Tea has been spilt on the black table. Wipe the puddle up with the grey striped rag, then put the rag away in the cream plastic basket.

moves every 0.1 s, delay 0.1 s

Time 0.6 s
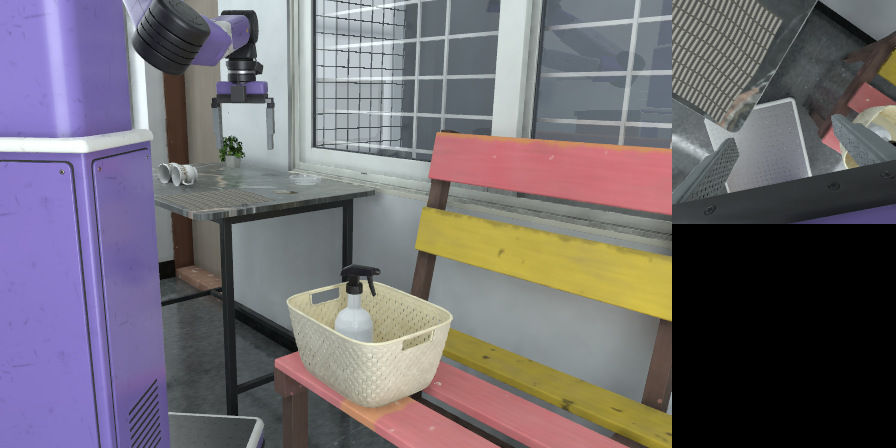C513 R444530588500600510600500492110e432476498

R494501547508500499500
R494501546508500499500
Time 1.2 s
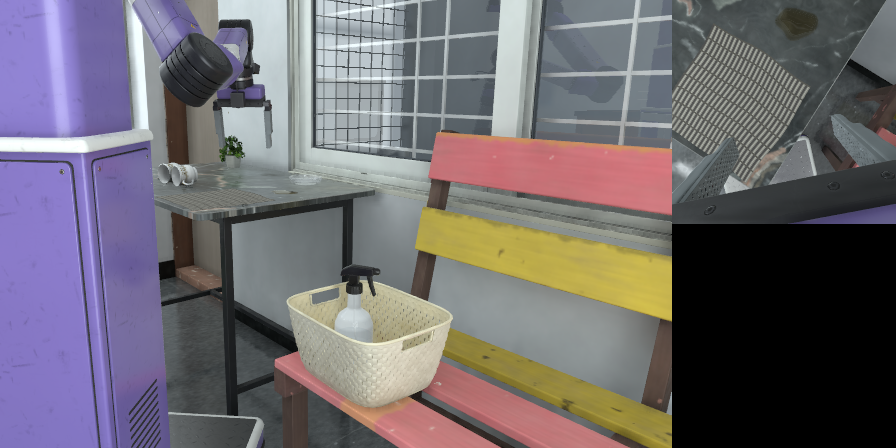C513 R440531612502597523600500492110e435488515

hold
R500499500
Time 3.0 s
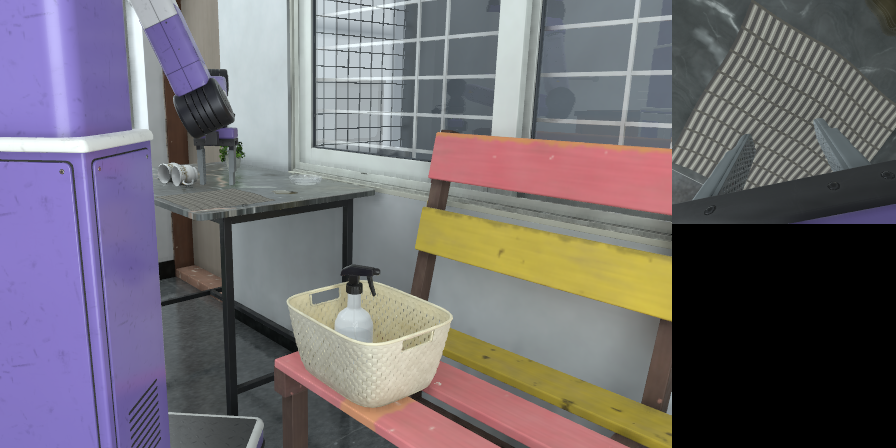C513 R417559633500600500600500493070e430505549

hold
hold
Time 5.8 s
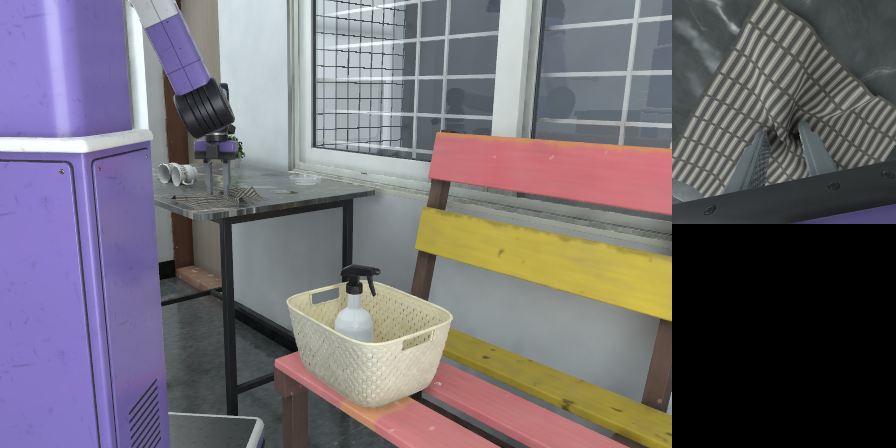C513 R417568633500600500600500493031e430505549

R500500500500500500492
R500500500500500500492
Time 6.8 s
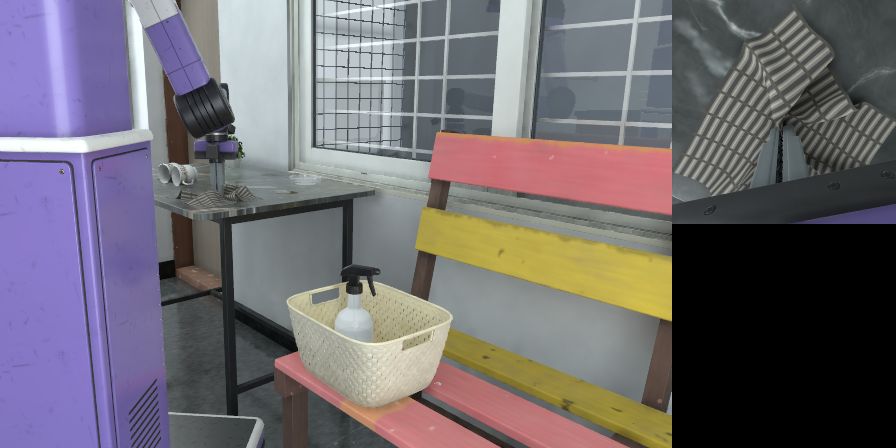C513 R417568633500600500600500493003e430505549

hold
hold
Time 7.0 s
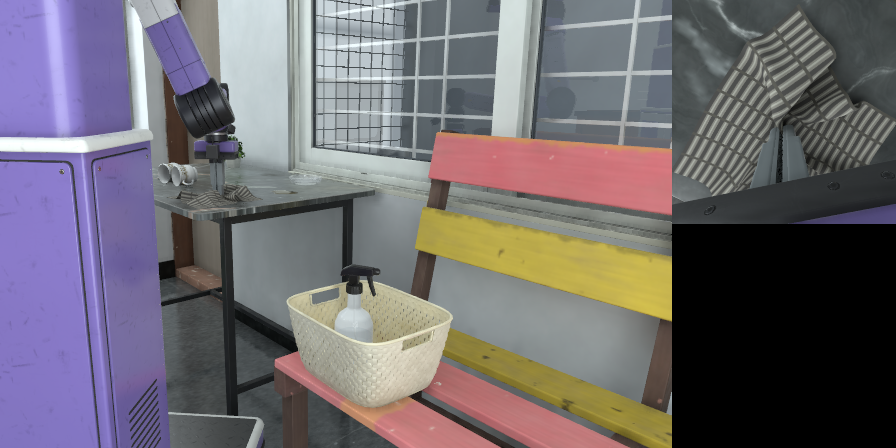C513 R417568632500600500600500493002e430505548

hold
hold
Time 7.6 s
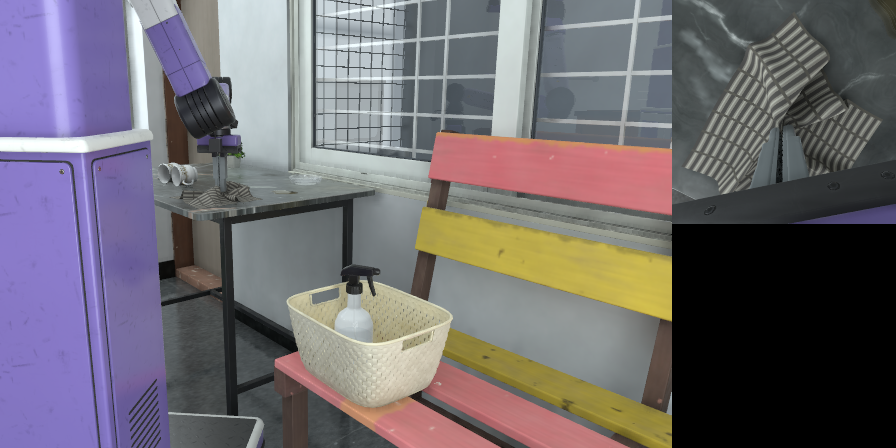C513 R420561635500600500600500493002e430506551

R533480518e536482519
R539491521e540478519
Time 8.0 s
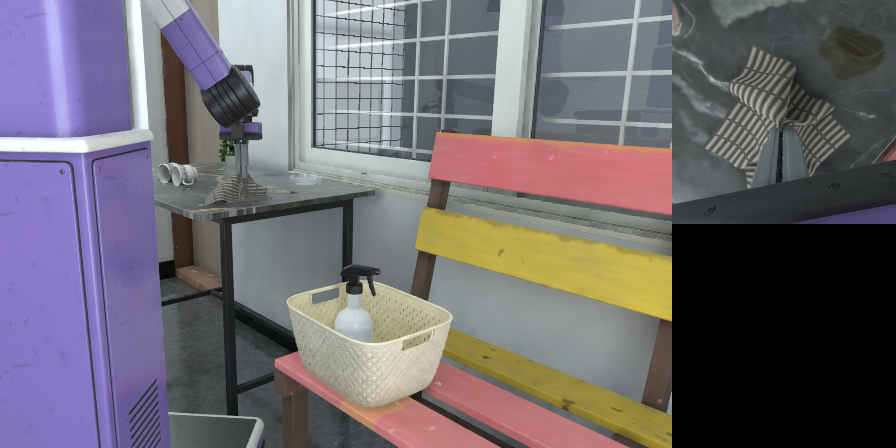C513 R436556644500600499600500493002e444498561

R539506523e515489518
R538511521
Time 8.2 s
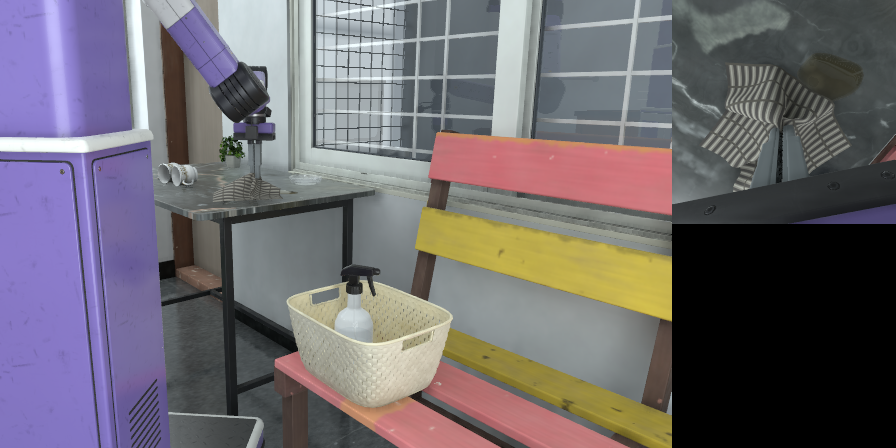C513 R445557650499600499600501493002e447496565

R533516518
R527519514
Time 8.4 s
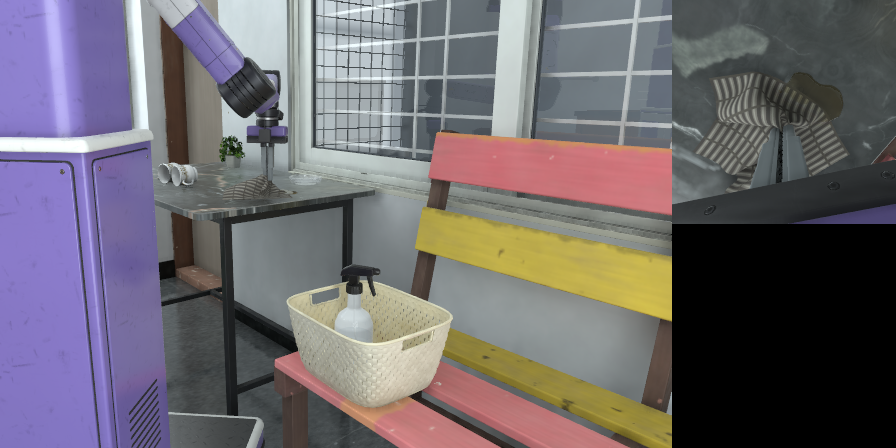C513 R452561654499600499600501493002e450494570

R519519510
R513515506
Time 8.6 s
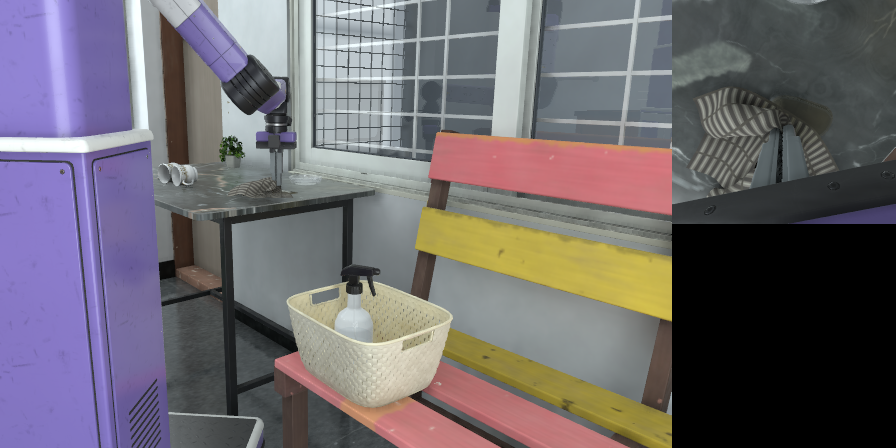C513 R456565657499600499600501493002e451493572

R506508502
R502502500
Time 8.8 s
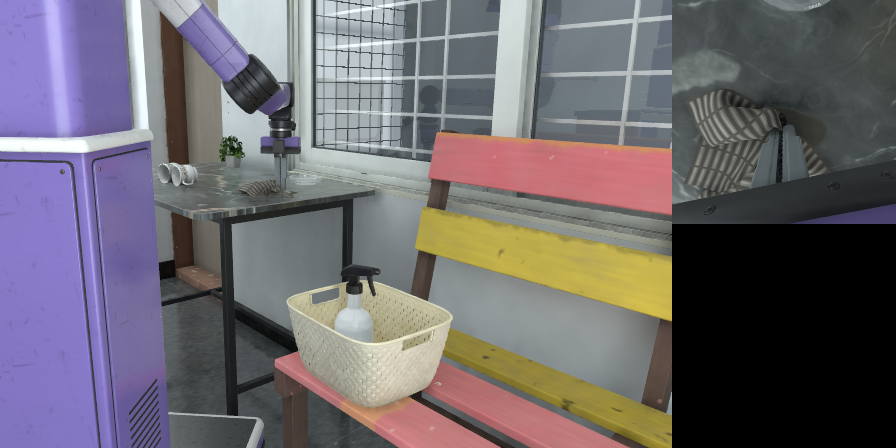C513 R458567658500600500600500493003e451492573

hold
hold
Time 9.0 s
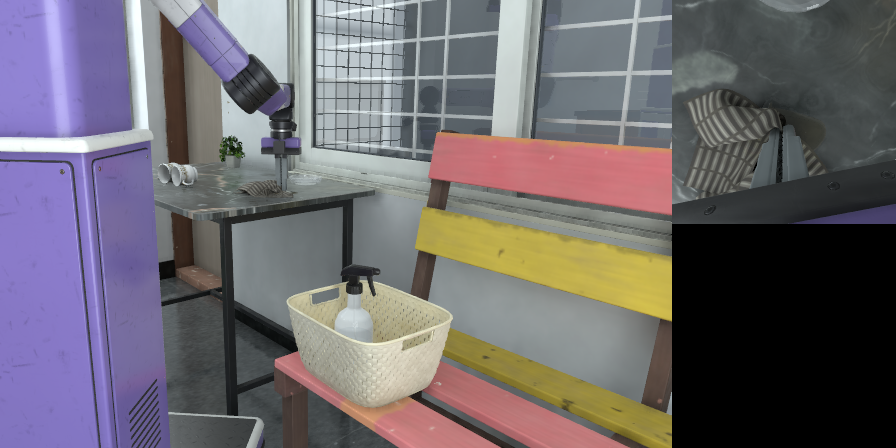C513 R458567658500600500600500493003e451492573

hold
hold
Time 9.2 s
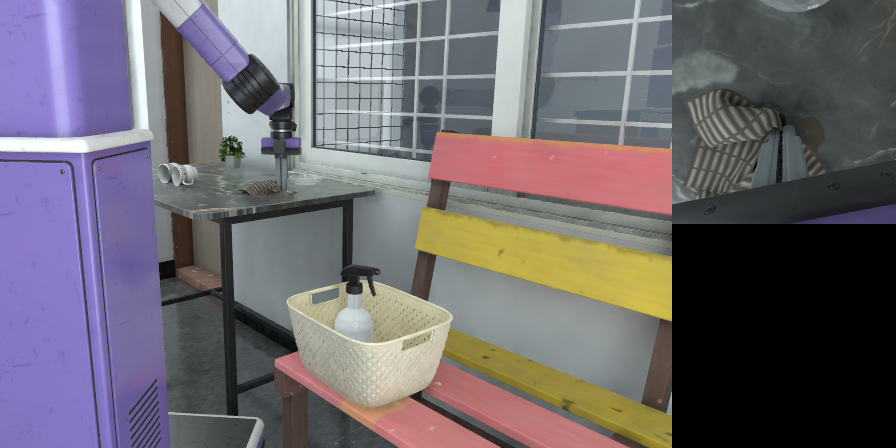C513 R458568658500600500600500493003e451492573

R504500503
R510501508
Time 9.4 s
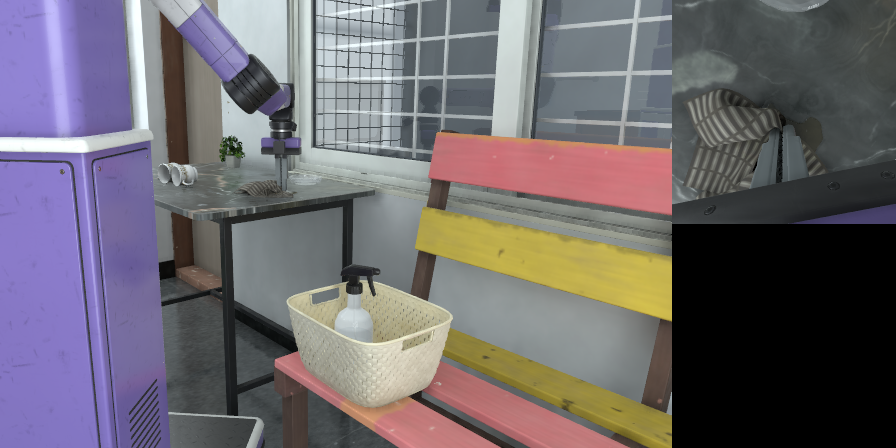C513 R459568658500600500600500493003e451492574

R518501508
R525500504
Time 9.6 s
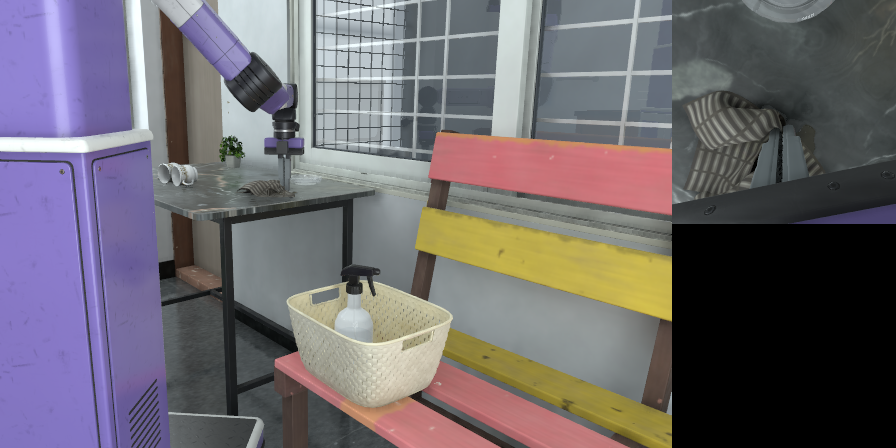C513 R462568660500600500600500493003e452490576

R524500493
R516501481
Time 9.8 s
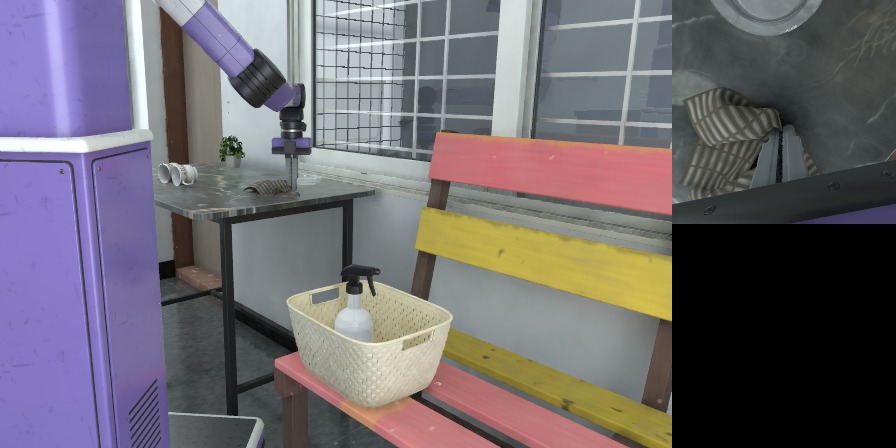C513 R468568660500600500600500493003e454489576

R501501477
R485501480
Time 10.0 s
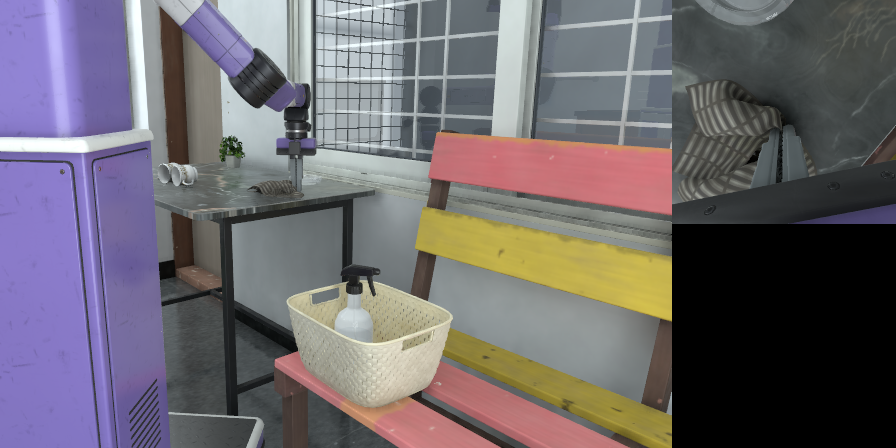C513 R469568655500600501600500493002e454490571

R473501488
R468501497
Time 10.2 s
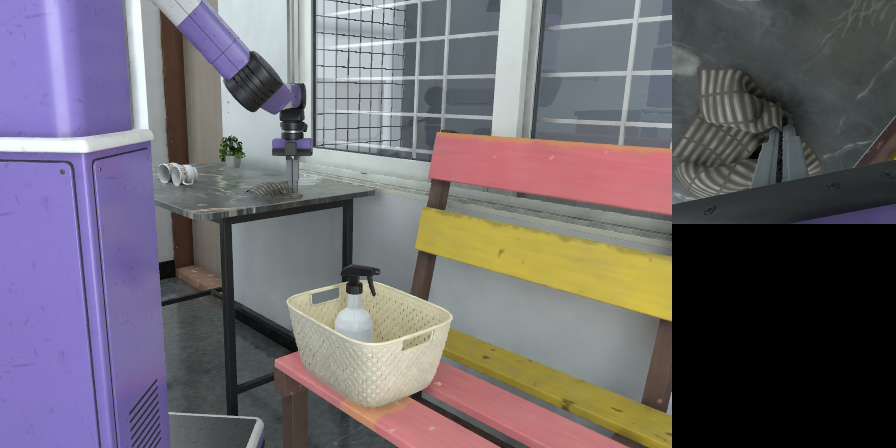C513 R464568652500600501600500493002e451492567

R470501508
R475501517
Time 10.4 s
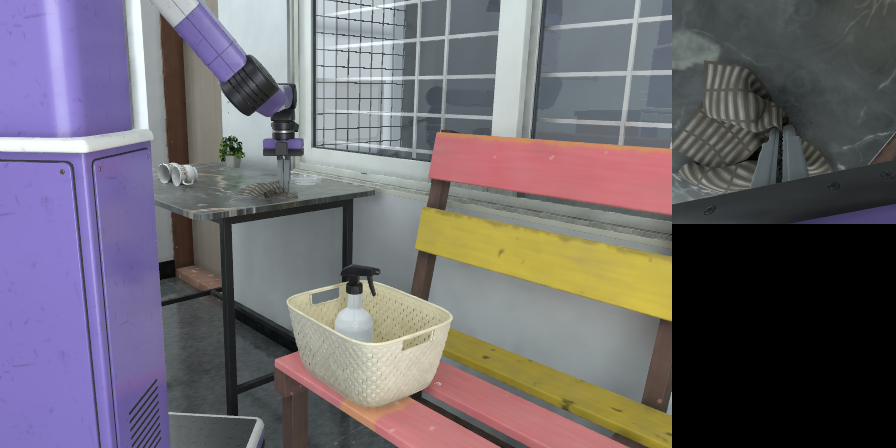C513 R458568653500600500600500493002e450494568

R488501522
R504501524
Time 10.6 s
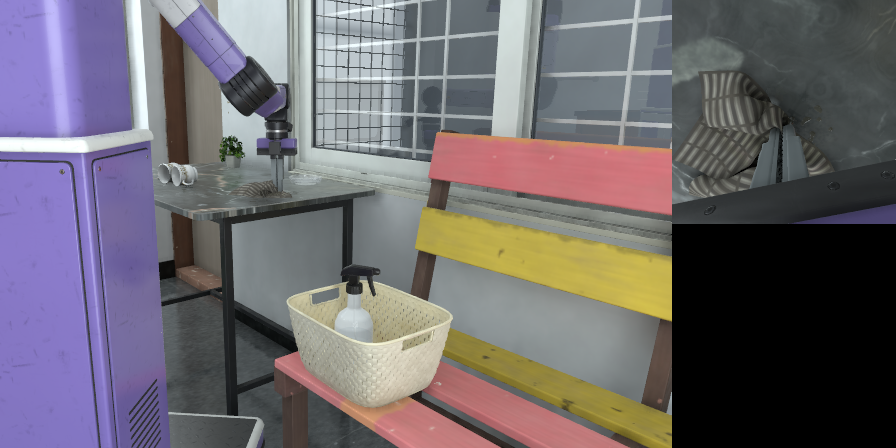C513 R455568658500600499600500493002e450493573

R518501519
R526501510
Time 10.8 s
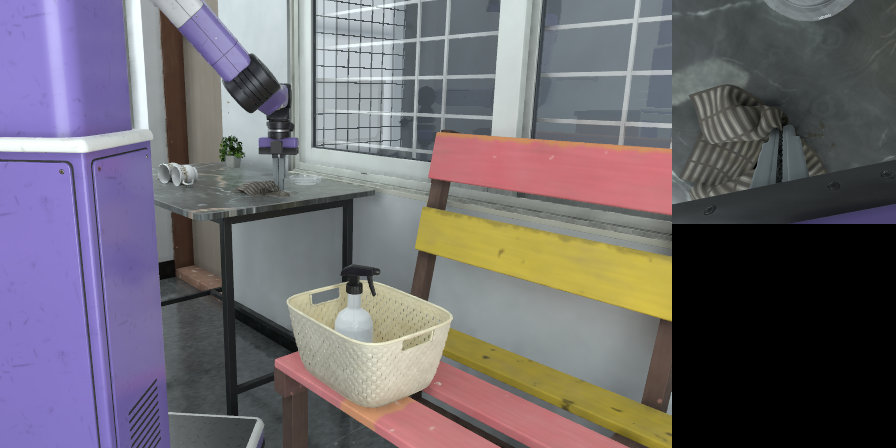C513 R458568662500600499600500493002e451491578

R529501498
R529501489
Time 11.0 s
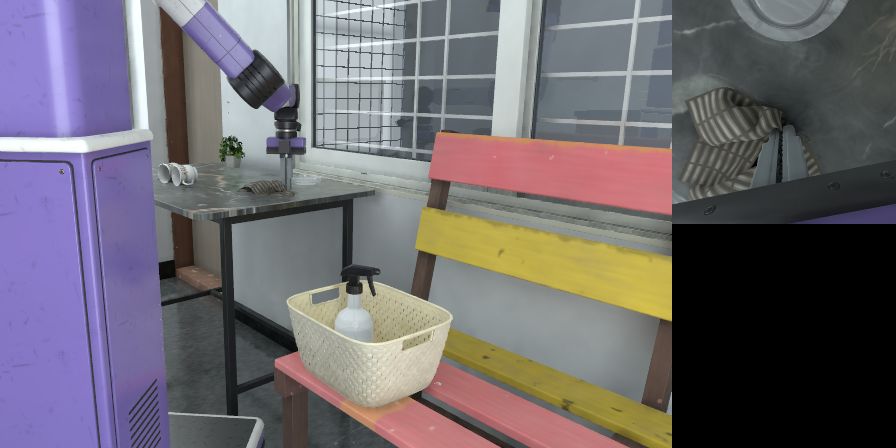C513 R464568663499600500600501493002e453489579

R520500480
R507501474
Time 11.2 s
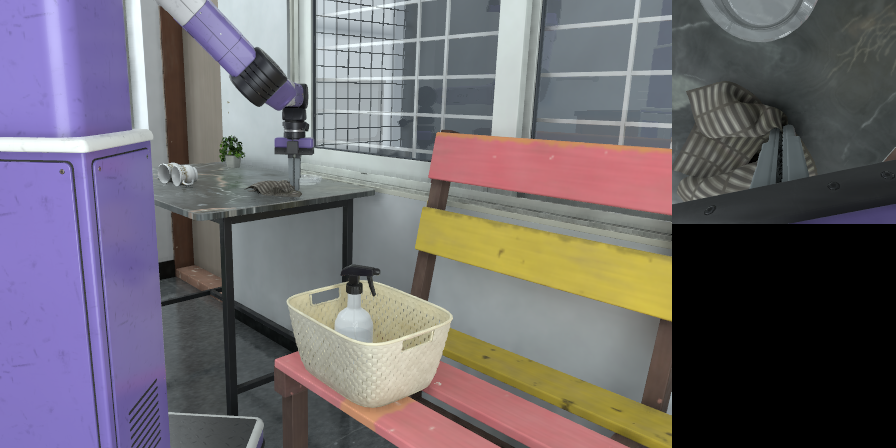C513 R469568659500600500600500493002e455489575

R491501476
R477501482
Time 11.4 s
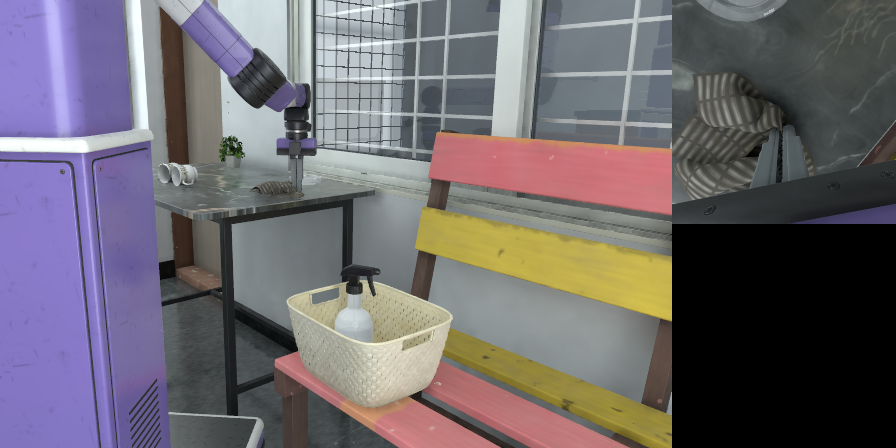C513 R468568654500600501600500493002e453490570

R470501493
R468501502
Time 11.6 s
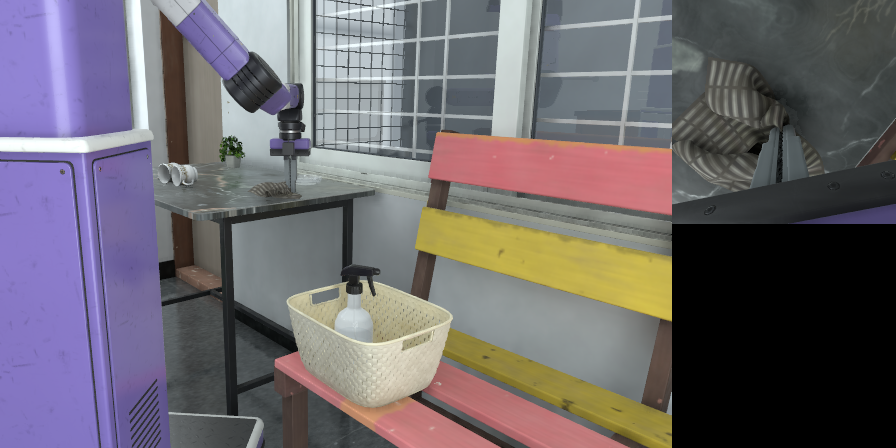C513 R462568652500600501600500493002e451493567

R473502512
R480501521
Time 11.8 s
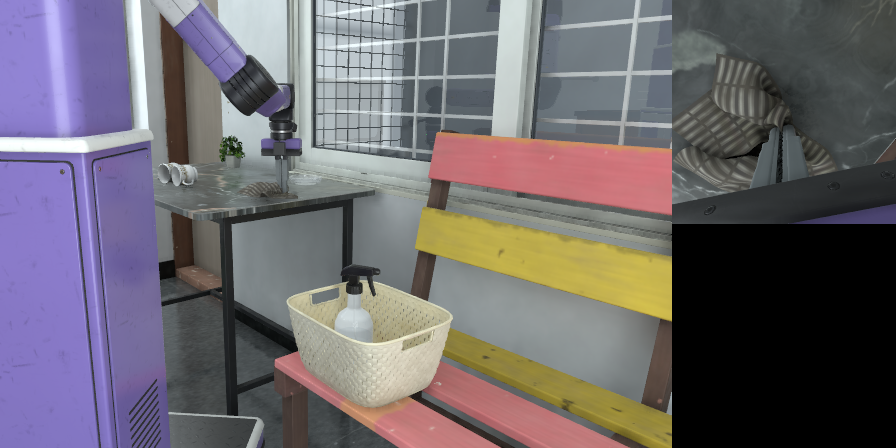C513 R457568654501600500600499493002e450494569

R495501521
R512501517
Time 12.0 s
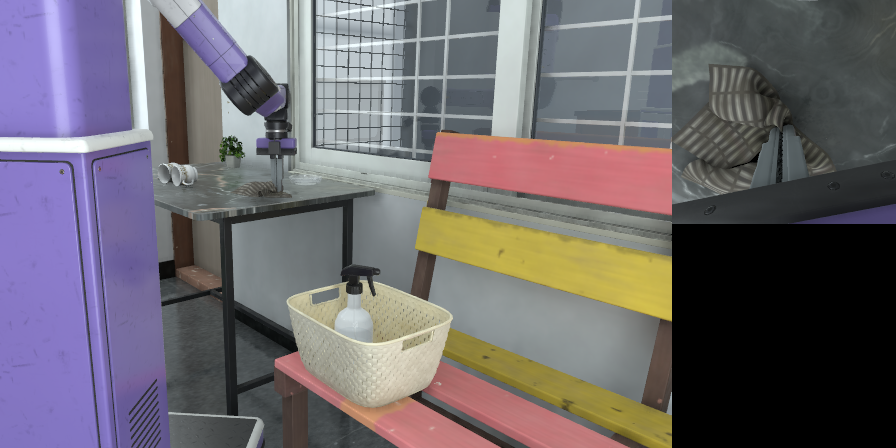C513 R455568659500600499600500493002e450493574

R524501507
R528501496
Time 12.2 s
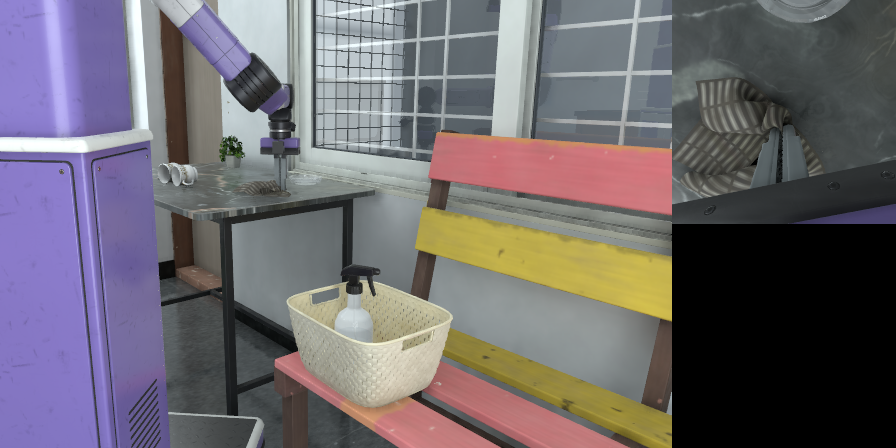C513 R460568661499600500600501493002e452491577

R531501489
R531500488
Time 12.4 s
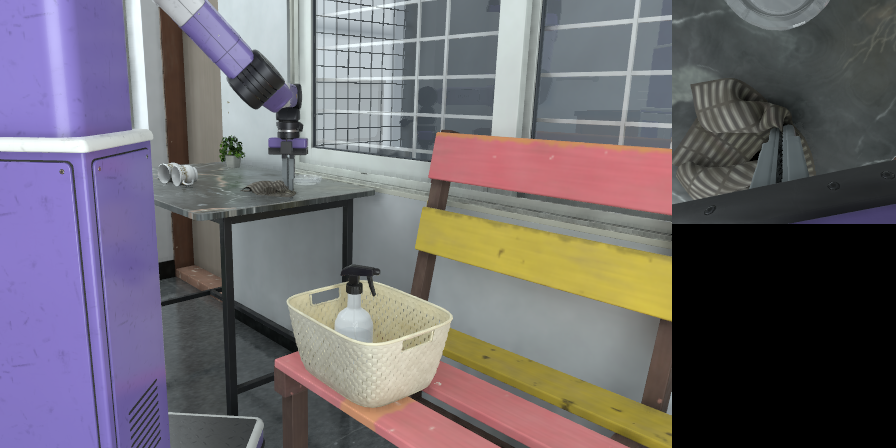C513 R466568659500600500600500493002e454489575

R531501488
R531500489
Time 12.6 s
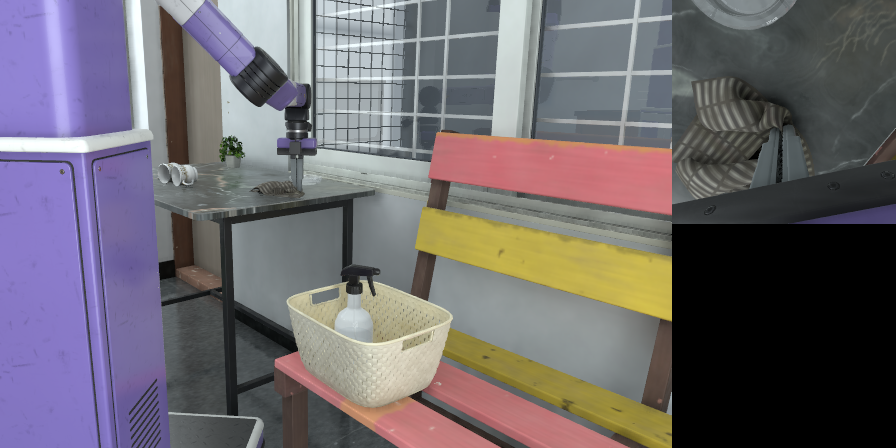C513 R473568657500600500600501493002e456488574

R525490490
R517477491
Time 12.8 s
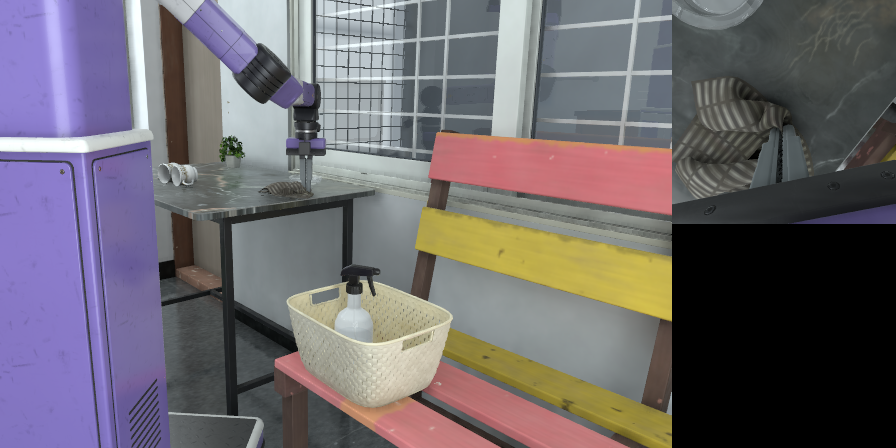C513 R479566655500600500600500493002e458486573

R513466489
R514460486
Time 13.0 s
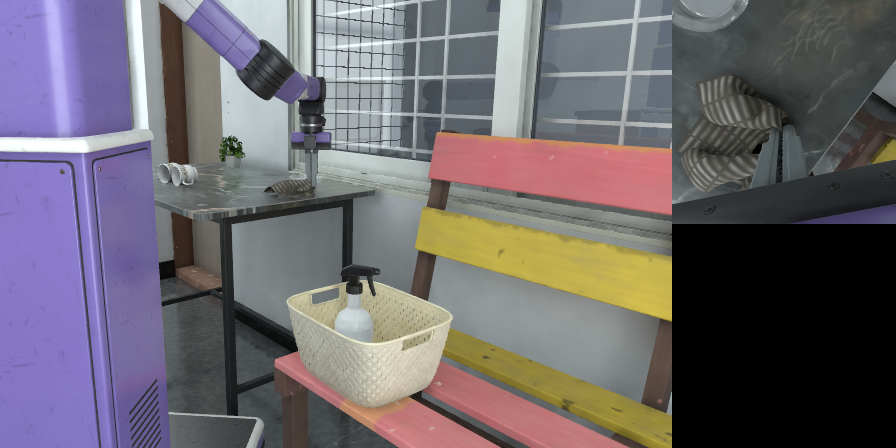C513 R482559653500600500600500493002e460484570

R514459481
R514460477
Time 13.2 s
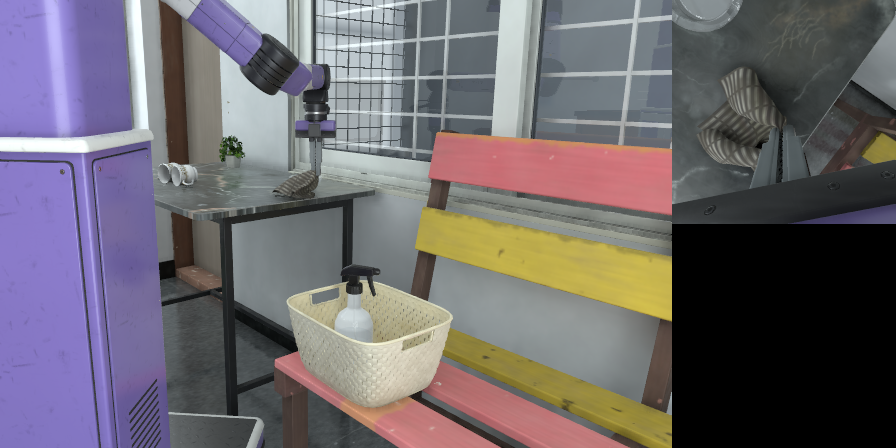C513 R485550649500600500600500493002e463481566

R514460473
R514461471
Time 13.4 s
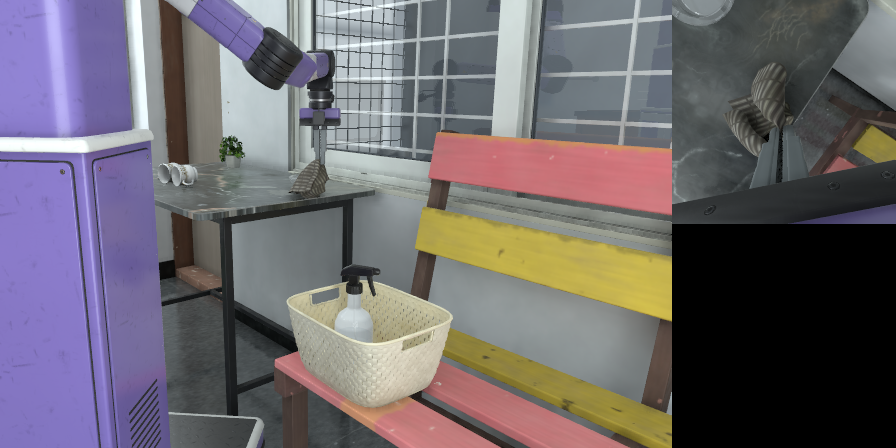C513 R489542643500600500600500493002e465478561

R513465471
R512468473
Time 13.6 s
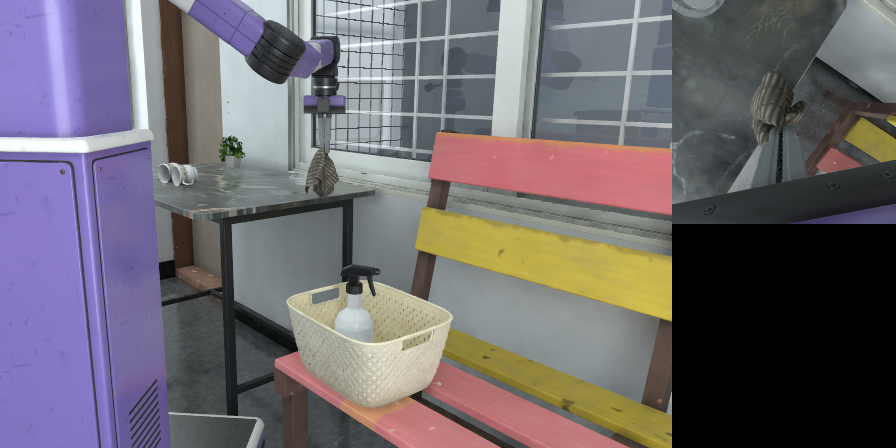C513 R492534637500600500600500493002e467475555

R509473478
R506481484
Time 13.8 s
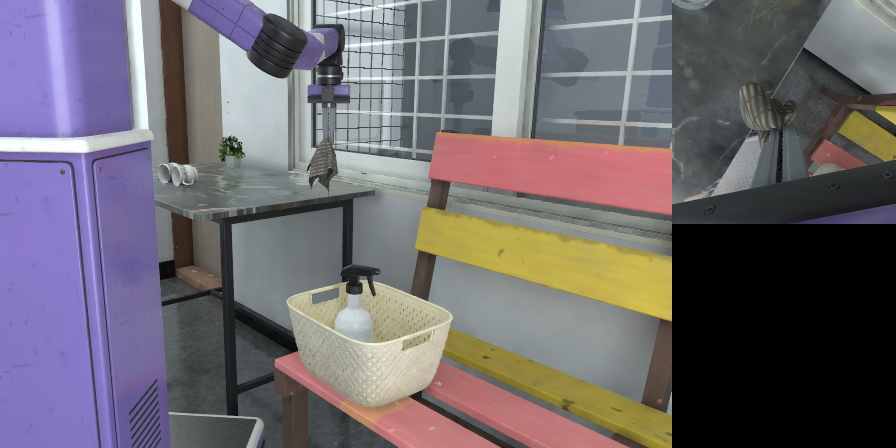C513 R494528632500600500600500493002e468472551

R503490491
R501496497
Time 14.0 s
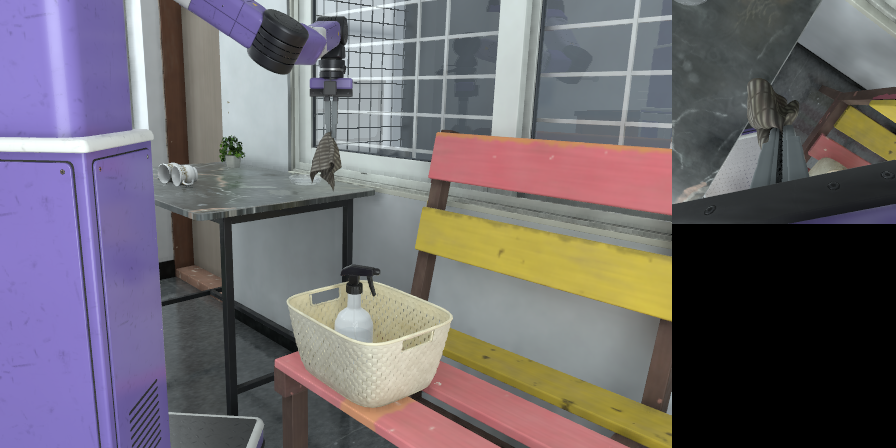C513 R495526630500600500600500493002e469471550

hold
hold
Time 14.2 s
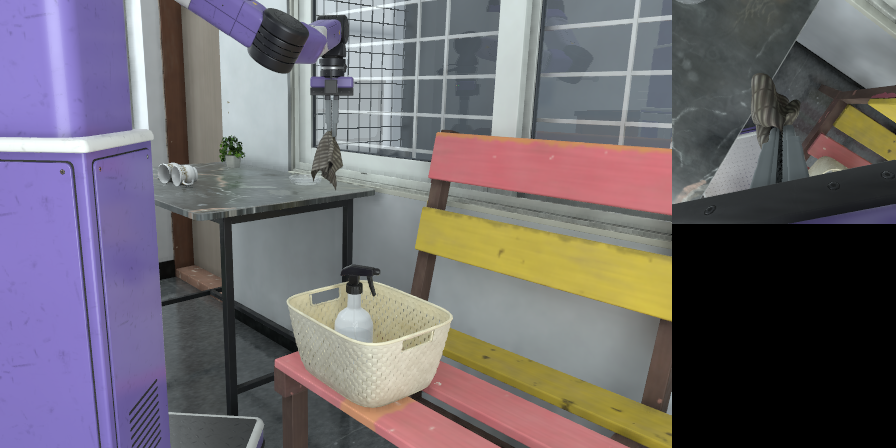C513 R495526630500600500600500493002e469471550

hold
hold
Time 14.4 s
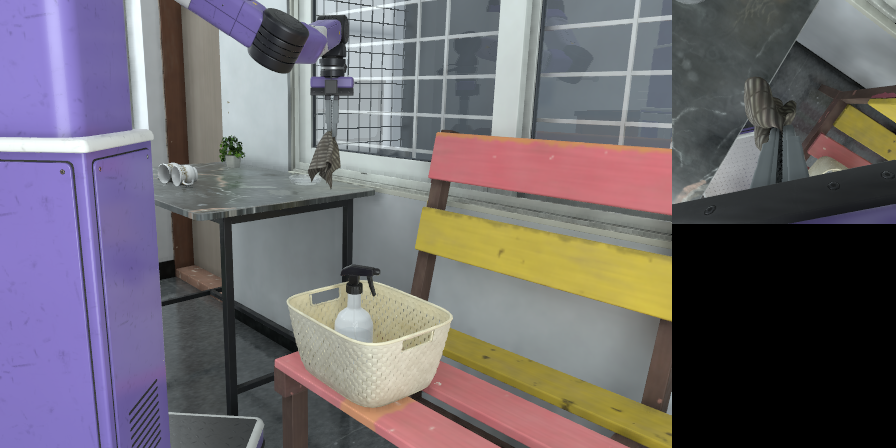C513 R495526630500600500600500493002e469471550

hold
hold
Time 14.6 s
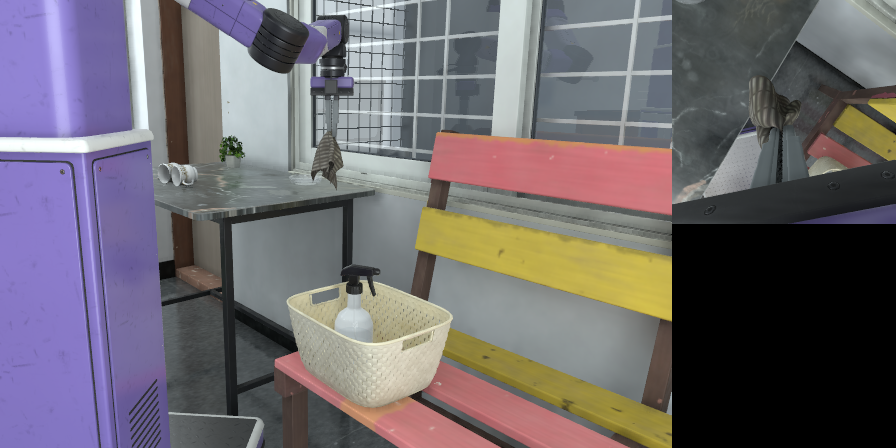C513 R495526630500600500600500493002e469471550

hold
hold
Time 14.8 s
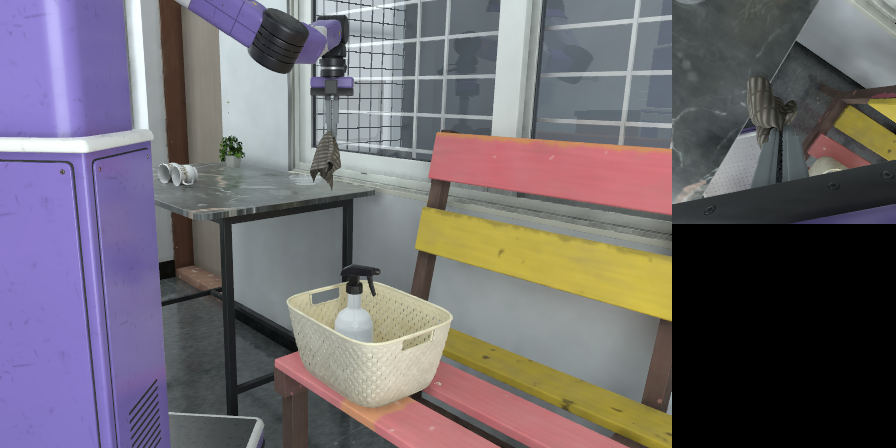C513 R495526630500600500600500493002e469471550

hold
hold
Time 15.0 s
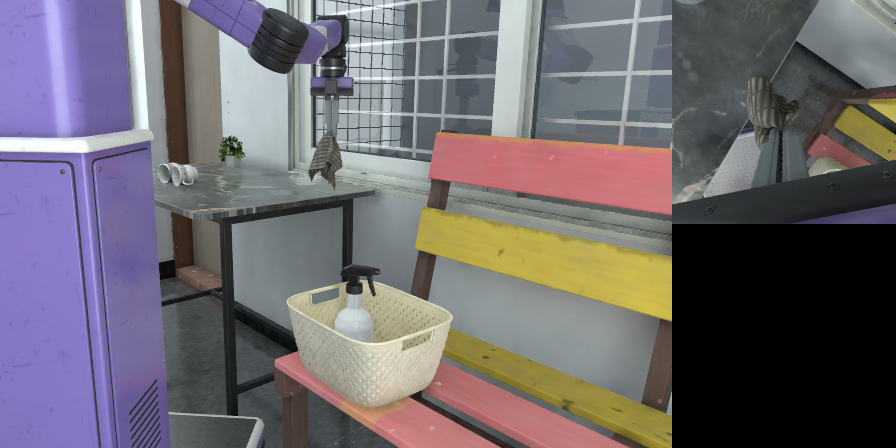C513 R495526630500600500600500493002e469471550

hold
hold
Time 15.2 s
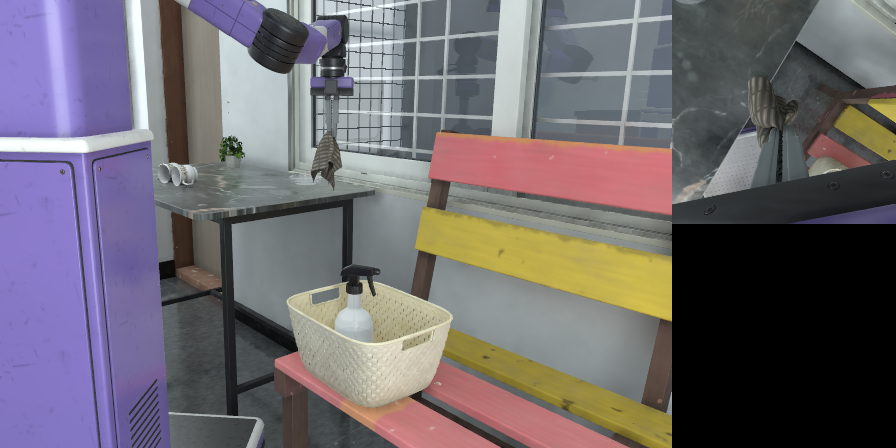C513 R495526630500600500600500493002e469471550

hold
hold
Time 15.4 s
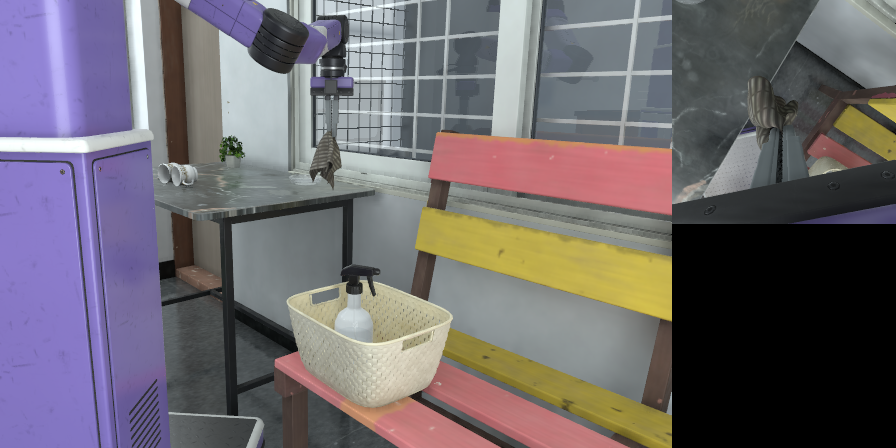C513 R495526630500600500600500493002e469471550

hold
hold
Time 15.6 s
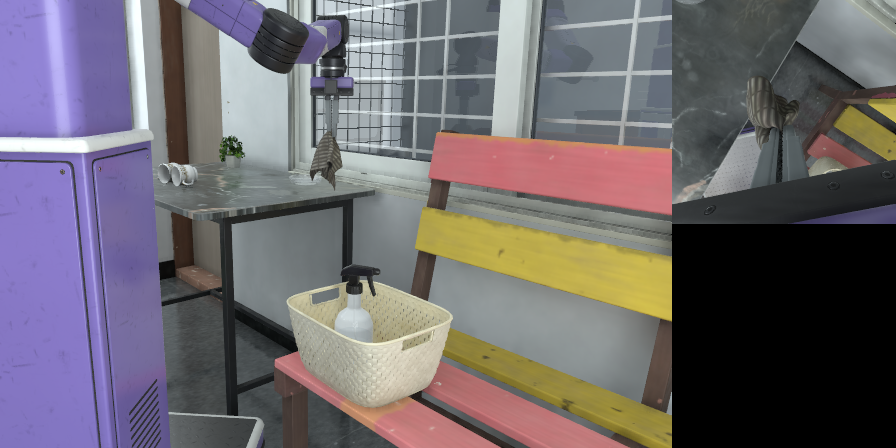C513 R495526630500600500600500493002e469471550

hold
hold
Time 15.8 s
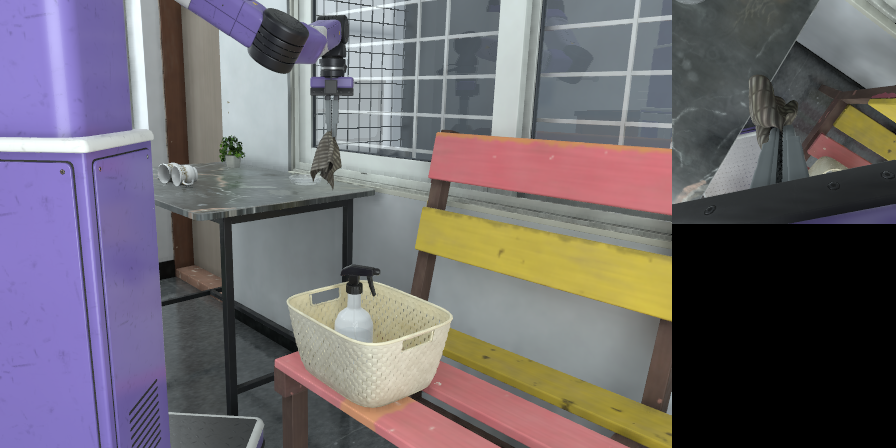C513 R495526630500600500600500493002e469471550

hold
hold
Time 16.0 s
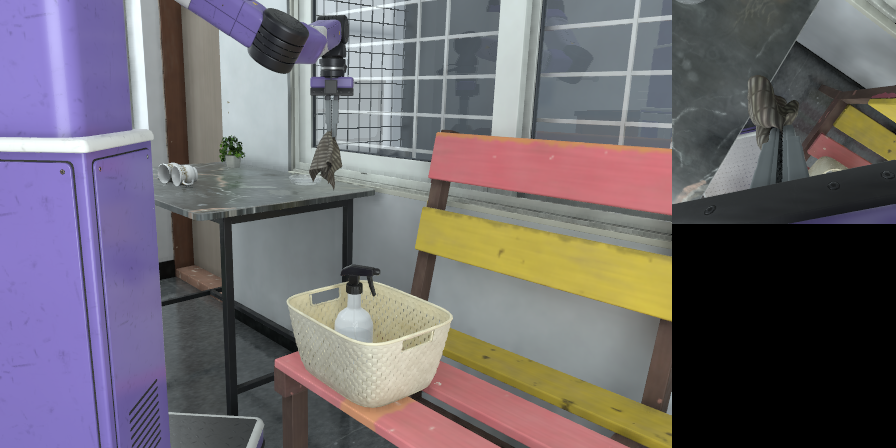C513 R495526630500600500600500493002e469471550

hold
hold
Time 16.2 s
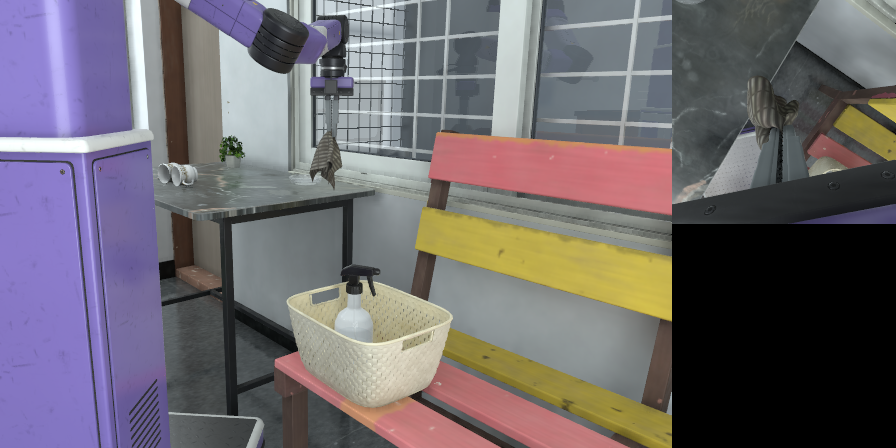C513 R495526630500600500600500493002e469471550

hold
hold
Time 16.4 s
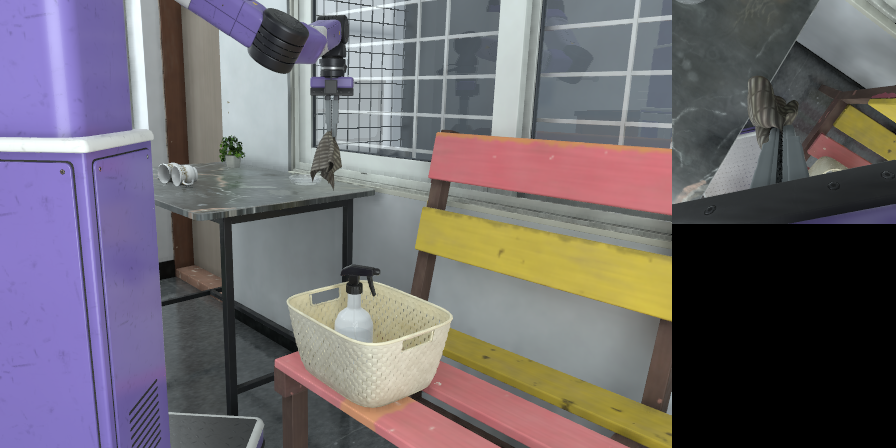C513 R495526630500600500600500493002e469471550

hold
hold
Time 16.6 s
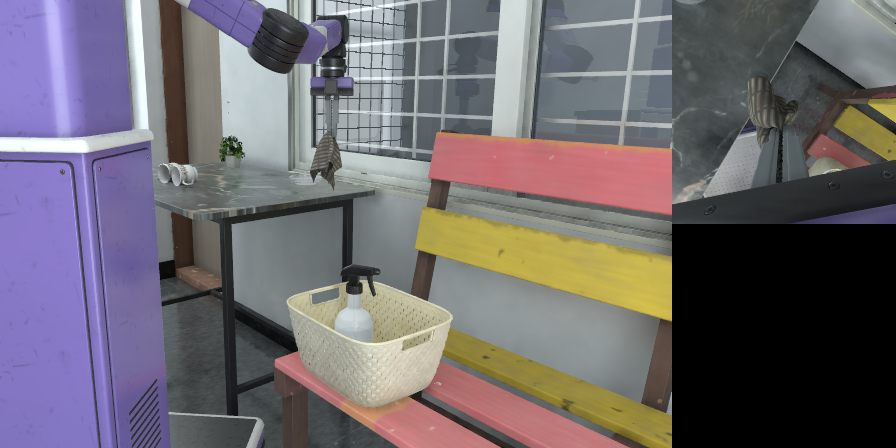C513 R495526630500600500600500493002e469471550

hold
hold
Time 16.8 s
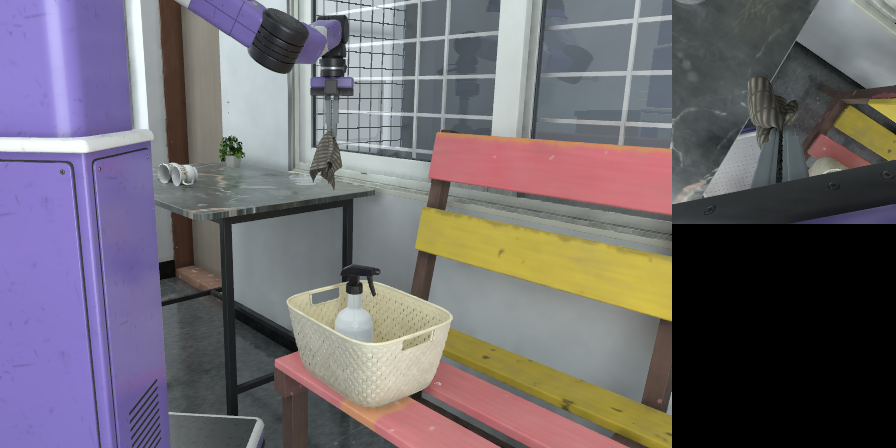C513 R495526630500600500600500493002e469471550

hold
hold
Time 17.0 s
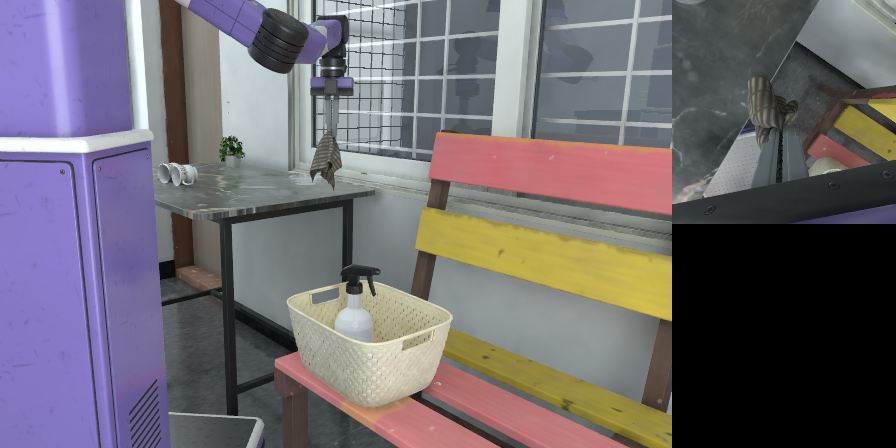C513 R495526630500600500600500493002e469471550

hold
R501499487500501499500e502492486
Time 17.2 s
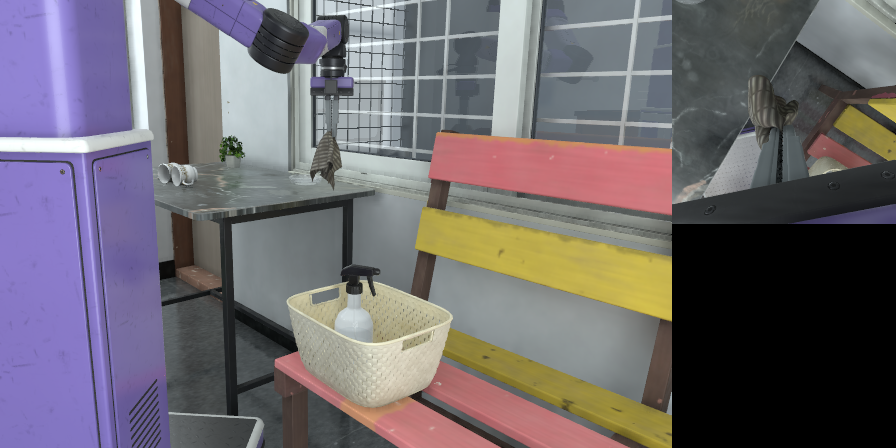C513 R495526630500600500600500493002e469471550

R503500473500501498500e504482470
R505500459500501497500e499482459
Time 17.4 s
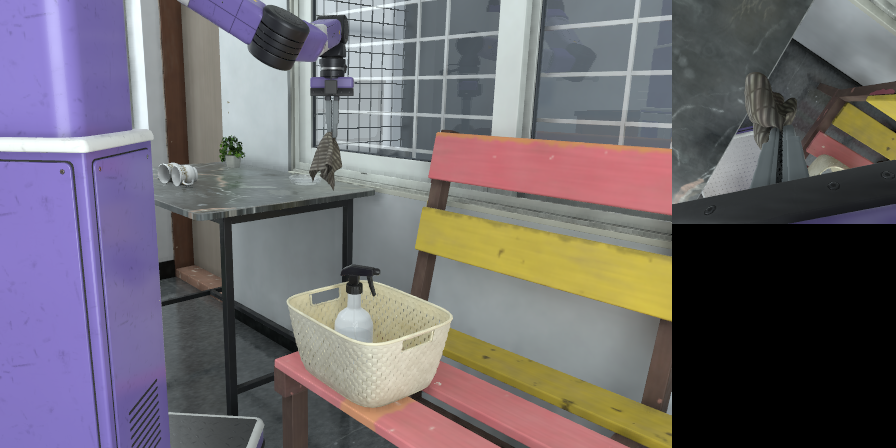C513 R496526624502600500600498492002e470468543

R505501451499502497500e490491455
R506502447499502497500
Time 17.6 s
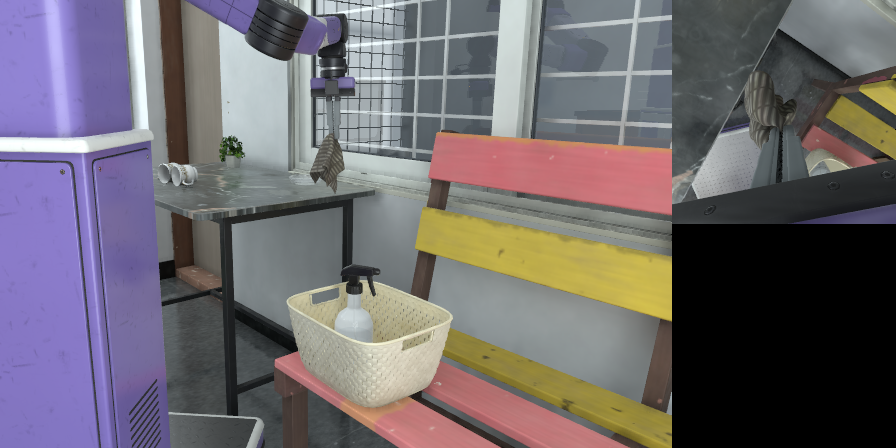C513 R498527613504600500599496491002e468465533

R507502447499502497500
R506502447499502496500
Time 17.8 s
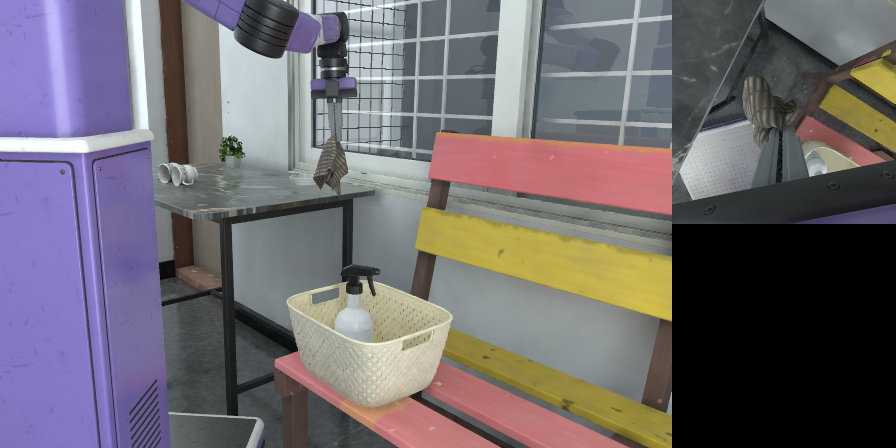C513 R500527602507600499599493490002e463465523

R506502446498502496500
R506501447499501496500
